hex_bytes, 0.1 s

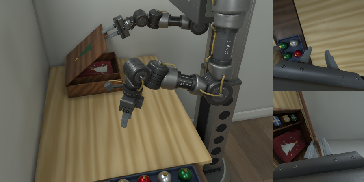R -181 575 1327, -92 36 -14, -36 -93 -5, 24. L -53 657 734, -20 98 -5, 27 10 96, 44. Base. Camera 1610, -1 58 81, 100 2 0

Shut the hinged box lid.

7F97447D0800800800C86800800800800800800988800800800
